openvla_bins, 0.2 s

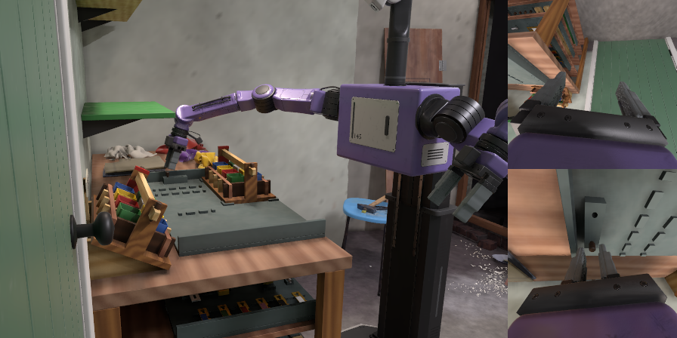R -339 -13 1755, -29 96 2, 57 19 -80, 26. L 386 72 858, -58 80 15, 6 23 -97, 94. Base. Camera 470, 1 -97 -23

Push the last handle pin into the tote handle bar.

128 128 128 128 128 128 70 128 128 128 128 128 128 255 128 128 128
